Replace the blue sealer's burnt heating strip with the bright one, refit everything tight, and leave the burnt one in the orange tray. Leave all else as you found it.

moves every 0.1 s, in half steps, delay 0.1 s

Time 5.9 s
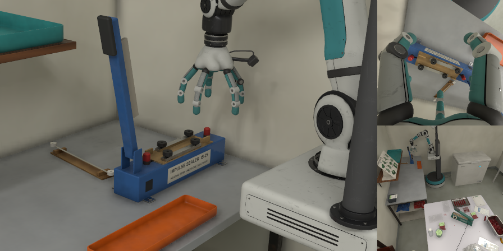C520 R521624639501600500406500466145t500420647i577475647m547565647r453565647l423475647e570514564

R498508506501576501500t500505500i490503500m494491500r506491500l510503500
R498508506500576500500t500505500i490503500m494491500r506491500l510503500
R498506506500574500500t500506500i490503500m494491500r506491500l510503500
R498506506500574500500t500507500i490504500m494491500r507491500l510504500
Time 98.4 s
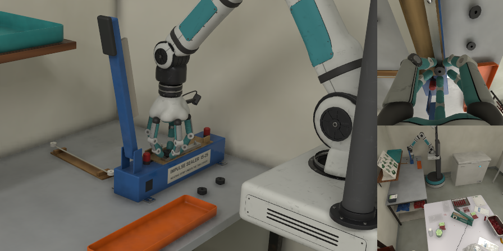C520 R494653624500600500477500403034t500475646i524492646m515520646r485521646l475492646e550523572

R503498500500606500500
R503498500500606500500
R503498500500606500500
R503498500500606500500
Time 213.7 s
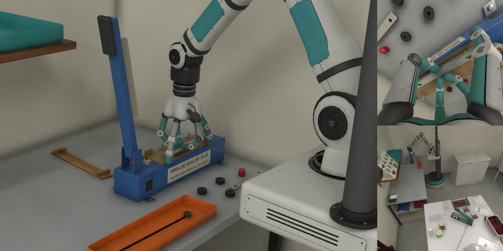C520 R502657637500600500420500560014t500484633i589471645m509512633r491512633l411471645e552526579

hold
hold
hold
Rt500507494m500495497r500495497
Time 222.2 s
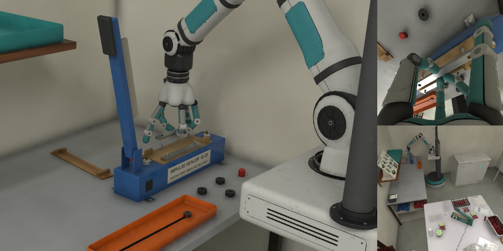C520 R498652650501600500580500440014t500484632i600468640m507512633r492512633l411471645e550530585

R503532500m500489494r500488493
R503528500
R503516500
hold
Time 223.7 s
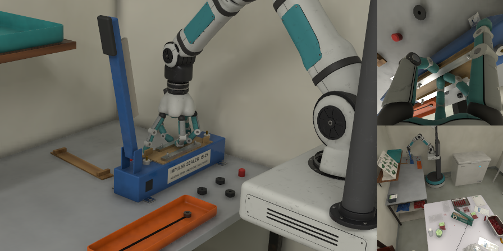C520 R498659651500600500580500440016t500482633i600468640m508513633r491513633l411471645e548533588

Ri508497493l487496492
Rt500497500r497503500l487496492
Ri506498495m502501500l487496492
Ri506498496l491497494
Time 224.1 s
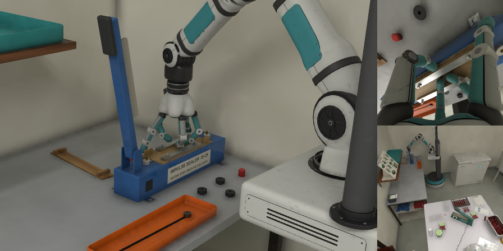C520 R498659651500600500580500440029t500477633i603466638m513519633r487519633l401468639e548533588

Ri511497491l492497493
Ri508498493l495498495
R501494499l496499497
R501474499i502499498
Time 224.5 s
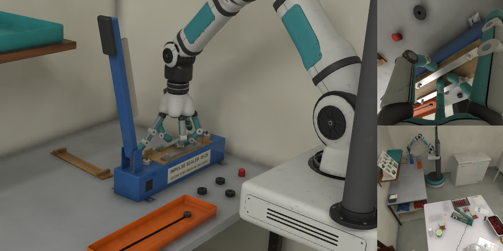C520 R498659651500600500580500440030t500477633i611464631m514519633r487519633l393465634e548533588

R501450499l496499496
R503436500
R503438500
R503462500
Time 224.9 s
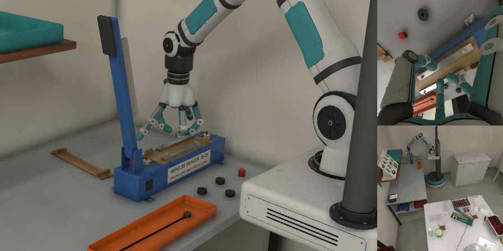C520 R498650650500600500580500440030t500477633i612463629m514519633r487519633l389464630e550529585

R501486499
hold
hold
R503498500r499500500
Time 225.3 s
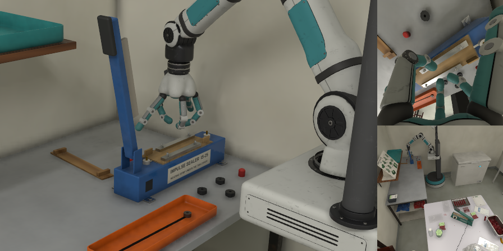C520 R498646650500600500580500440030t500477633i612463629m514519633r487519633l388464629e551528583

Rt500492506i497501503m505506506r495506506l503501503
Rt500475514i488504509m517523515r483523515l512504509
Rt500451516i479507515m529541516r470541516l521507515
Rt500446508i477508514m530542508r469542508l523507514
Rt500461500m524534499r475534499l517505509
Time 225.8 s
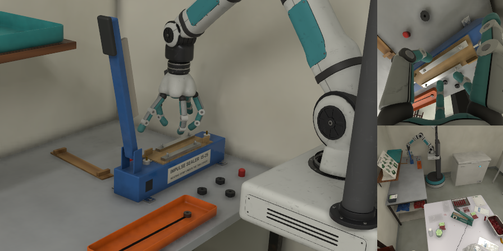C520 R498645650500600500580500440080t500452647i602467638m529539647r472539648l398467637e551528583

Rt500479496i491503504
hold
hold
hold
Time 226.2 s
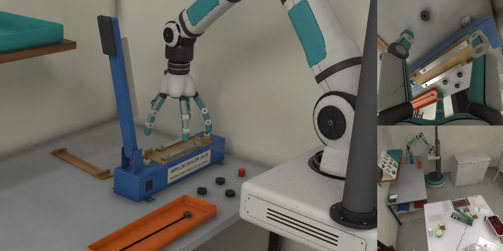C520 R498645650500600500580500440158t500411647i586472646m552572647r447572647l414472646e551528583

hold
R511498496t500504500i498501500m499499500r501499500l502501500
R519500493t500508500i494502500m497496500r503496500l506502500
R522500493t500511500i492503500m495493500r505493500l508503500
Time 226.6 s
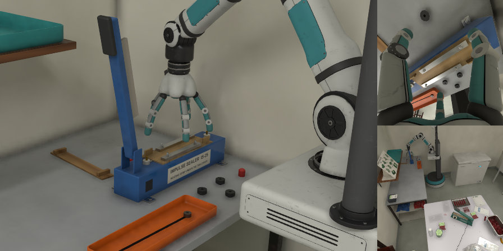C520 R499646650500600500580500440158t500411646i585472646m552572647r447572647l415472646e552528583

R522500493500498500500t500510500i491503500m494492500r506492500l510503500
R522500493t500508500i490503500m494491500r506492499l510503500
R522498493t500506500i490503500m494491500r506492499l510504500
R526500491t500504500i489503500m494491500r506492500l510504500
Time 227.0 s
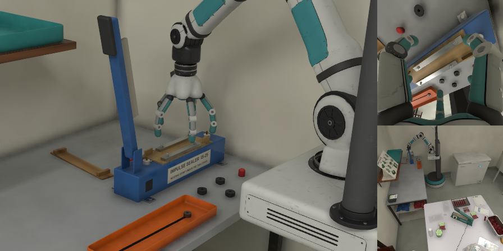C520 R503646649500600500580500440138t500424647i574476647m545563647r454563647l427476647e554526581

R532502491500498500500t500504500i489503500m494491500r506492500l511504500
R535504491t500506500i489503500m493491500r507491500l511503500
R534504492t500507500i489504500m493491500r507491500l511503500
R534504492500498500500t500508500i489504500m493491500r507491500l511503500
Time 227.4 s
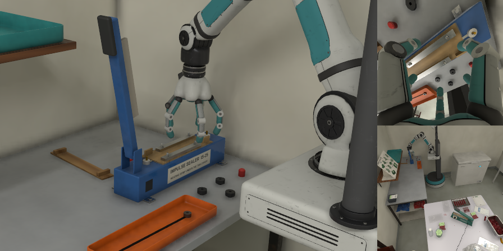C520 R509646647500600500581500441117t500430647i561480647m538552647r461553647l439480647e557524580

R535504491t500508500i489504500m493491500r507491500l511504500
R534504492500498500500t500509500i489504500m493491500r507490500l511504500
R534508492t500509500i489504500m493490500r507490500l511504500
R535508494500498500500t500509500i489504500m493490500r507490500l511504500
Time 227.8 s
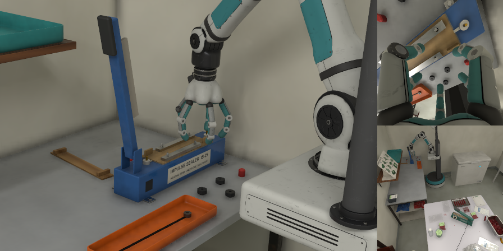C520 R516648645500600500582500442092t500440647i549484647m530542647r470542647l452484647e560522578

R535510494t500509500i488504500m493490500r507490500l512504500
R535510494500498500500t500510500i488503500m493490500r507490500l512504500
R534510495t500511500i488503500m493490500r507490500l512504500
R534512495500498500500t500511500i489503500m493490500r507490500l511503500
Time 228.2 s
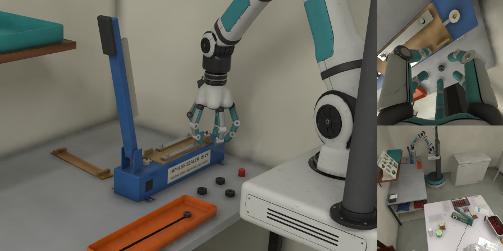C520 R523650644500600500582500443066t500452647i535489647m522530647r478531647l465489647e563521578

R532512497t500511500i495502500m496495500r503495500l505501500
R534514498500498500500t500511500i495502500m497496500r503495500l505501500
R533514499t500511500
R533516499500498500500t500502499i496502498m497496498r503497498l504502498
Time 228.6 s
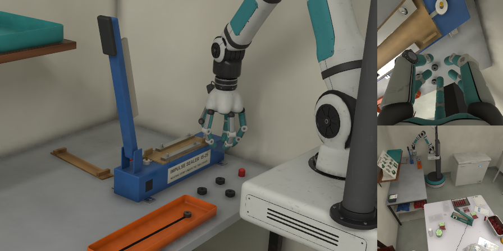C520 R530653643500600500583500444043t500466647i526491647m516522647r483522647l474491647e565521578

R531516498t500506497i489504495m493490495r507490495l511504495
R530516500t500503500i499500500m500500499r501500500l500501500
R530514500500498500500t500502500i499500500m499499500r501499500l501500500
R524514500t500507497i492502496m496494496r505493496l508502496
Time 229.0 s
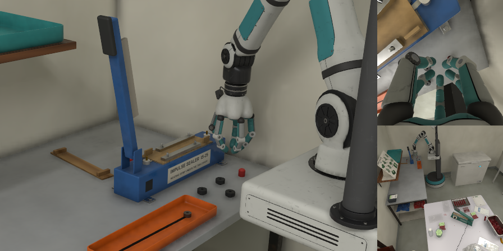C520 R536657643500600500584500445027t500473645i519494644m511515644r488516644l482494644e567521580

R521514500t500500501i503499501m502503501r498503501l497499501
R520514502t500500501i502500501m501502501r499501501l498499501
R520512502500498500500t500503500i497501499m498497499r502497499l503501499
R520512502t500500501i504499502m503503502r497504502l496499502
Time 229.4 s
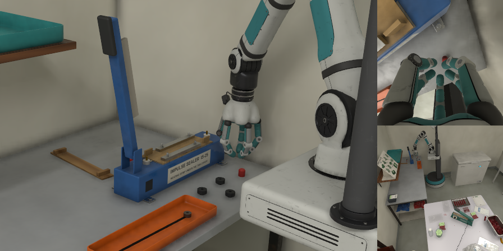C520 R541660644500600500584500446028t500475646i519494645m512517645r488517645l481494645e567522581

R520512502
R514506499
Rl497499501
R501498499
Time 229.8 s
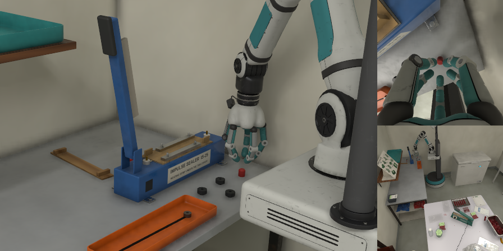C520 R545663644500600500584500446032t500475647i522493647m514519646r486520647l478493646e568522583

Rm500501500
R501502499
R501522499
R499542499500498500500t500502500i498500500m499499500r501498500l502501500
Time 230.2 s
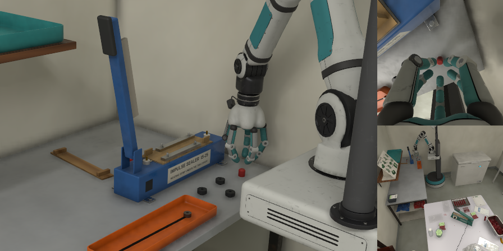C520 R545663644500600500584500446034t500475647i523493647m515520647r485520647l477492647e568522583

R499548499t500506500i495502500m497496500r503495500l505502500
R501542499t500509500i491503500m495493500r505493500l508503500
R501524499t500511500i489503500m494491500r507491500l510503500
R501506499t500506500i494502500m497495500r504495500l506502500
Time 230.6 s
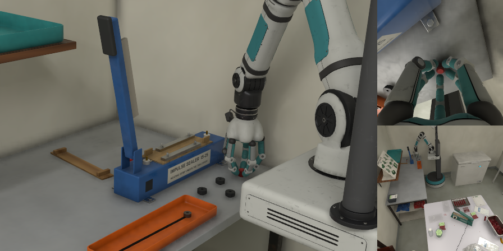C520 R544673644500600499585500447022t500482647i518494647m511516647r488516647l482494647e566527589

Rt500505499i494502499m497495499r504495499l506502499
Rt500504497i494502496m496495496r504495496l506502496
Rt500509495i487504492m492490493r508489492l512504493
Rt500513492i481506487m489485488r512484487l518505488
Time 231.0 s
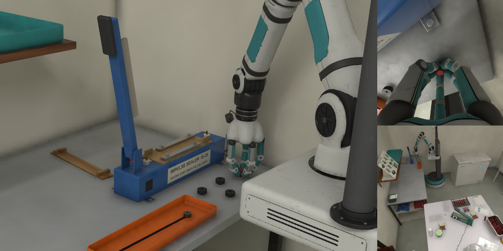C520 R544673644500600500585500447015t500485647i514495648m510513647r490513648l485496647e565527590

Rt500513492m489485489r512484488
R501494499
R500470500l517506489
R497440503
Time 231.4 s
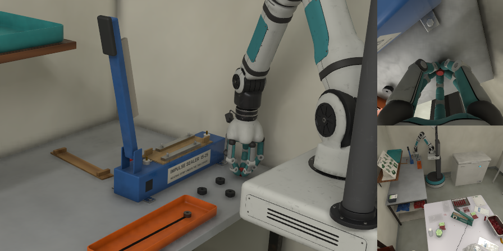C520 R544672644500600500585500447013t500486646i513496647m509512646r491512647l486495646e566527590

R487416515
R473408527
R456416547500498500500
R443434562
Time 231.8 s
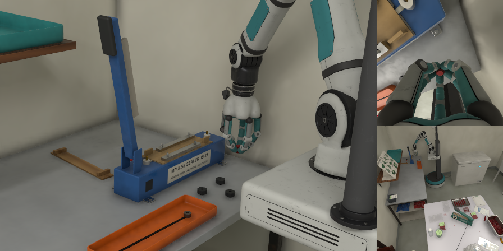C520 R540655648500600500585500447013t500486646i513496647m509512646r491512647l486496646e568522582

R432454574
R430470577
R436484569500498500500
R448492556
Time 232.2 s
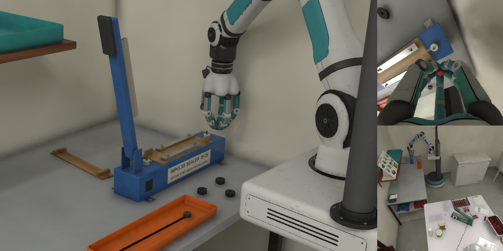C520 R526646664500600500585499448013t500486646i513496647m509512646r491512647l486496646e563526587

R471496530
R492498509
hold
hold
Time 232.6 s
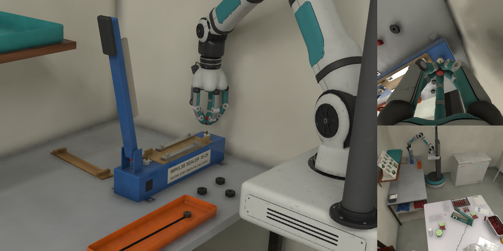C520 R520646670500600500586499449013t500486646i513496647m509512646r491512647l486496646e559531592

R501508499
R503518500
R503522500
R501520501
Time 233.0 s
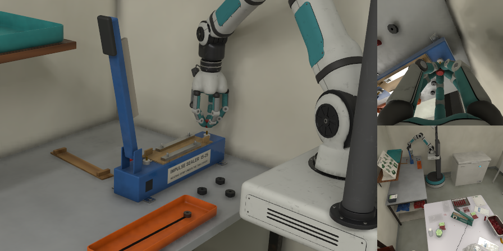C520 R520649670500600500586500449013t500486646i513496647m509512646r491512647l486496646e559531593

R501518499
R501516499
R501514499
R501514499
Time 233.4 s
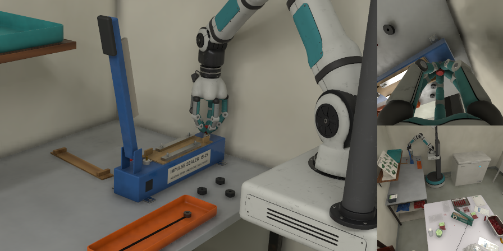C520 R520653670500600500586500449013t500486646i513496647m509512646r491512647l486496646e558533594

R501508499
hold
hold
R501508499t500518489i475508482m484480483r516478481l524508482
R501514499t500520488i472508480m483478481r518476479l527509480
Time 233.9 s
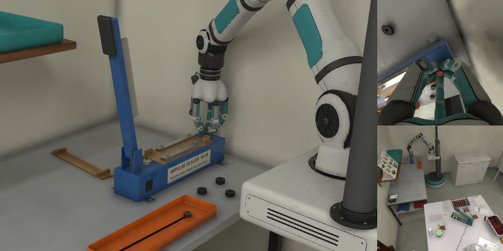C520 R520654670500600500586500449013t500486646i513496646m509512646r491512647l486496646e558534595

R503518497t500520487i472508479m483478480r518476479
R503522497
R503526497m483478481
R503528497l527509480
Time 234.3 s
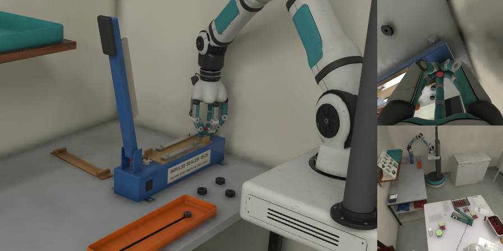C520 R520655670500600500586500449012t500487646i513497646m509511645r491512646l487495646e557534595

R504528498
hold
R503520497
R503510497
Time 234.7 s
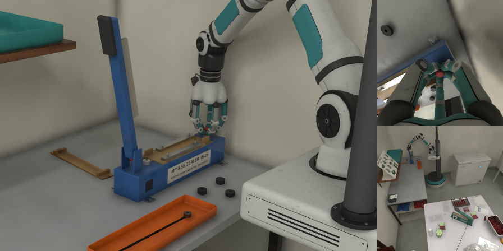C520 R520655670500600501586501449012t500487645i512497645m509511645r491512646l487495645e557534596

R503502497
R503496497
hold
R504496498
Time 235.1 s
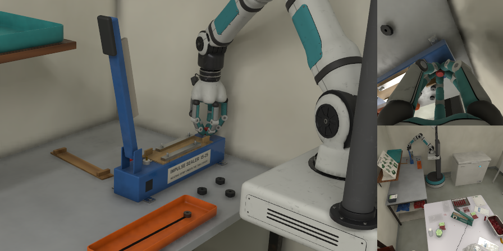C520 R520655670500600500586500449012t500487646i513497646m509511646r491512646l487495646e557534595

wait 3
R503498497t500515491i479506486m487482487r514482486l521508486
Rt500505497i492502496m495494496r505493496l508503496
Rt500499500i499500500m500501500r499500500l499500500
Ri500500499
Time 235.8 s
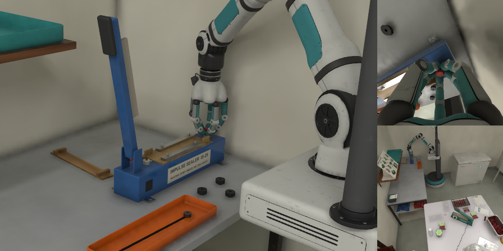C520 R520654670500600500586500449013t500486646i513496646m509512646r490512647l486495646e557534595

Rt500500499i500500499m500500499r500501499l500500499
Rt500500499i500500499m500500499l500500499
Rt500498499i502500499m502502499r499502499l498500499
Rt500493500i507498500m504506500r497506500l493498500
Rt500490500i510496500m505508500r496507500l490498500
Rt500492501i508497501m503506501l493498501
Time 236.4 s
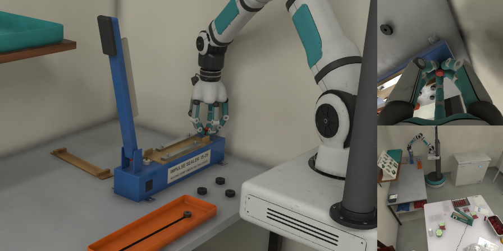C520 R520655670500600500586500449021t500482646i517495646m512515645r488515646l483494646e557534595

Rt500497501i504498501r498503501l497500501
Rm500501501
hold
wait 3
R499466499
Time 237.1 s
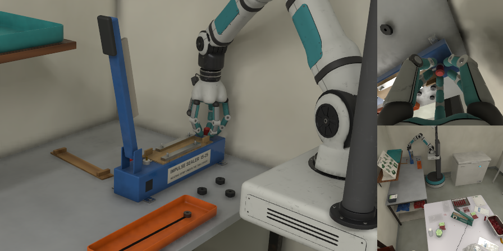C520 R520655670500600500586500449034t500475647i524492647m515520646r485520647l477493647e557534595

R490440496500496500500
R448450486497480503500
R405480475495462506500
R382498470495454506500
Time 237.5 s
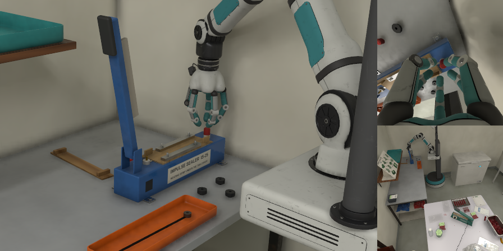C520 R516646669499600499589500454034t500475647i524492647m515520646r485520647l477493647e557532592

R382500470493454507500
R383504469495454509500
R386512469496454510500
R392532471496454510500
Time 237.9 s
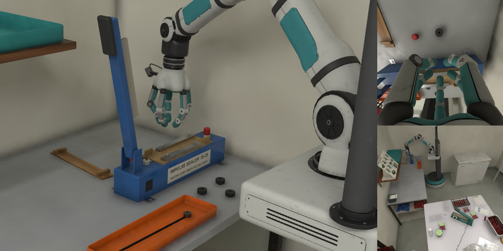C520 R490647663496600494599503486034t500475647i524492647m515520646r485520647l477493647e546538593

R405552475495456512500
R435568483496460510500
R465570491498468509500
R490546496499482507500
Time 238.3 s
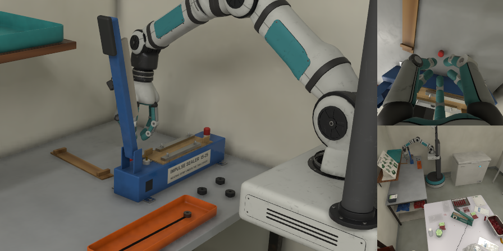C520 R469657657492599489598510519034t500475647i524492647m515520646r485520647l477493647e535549596

hold
hold
hold
R500498500
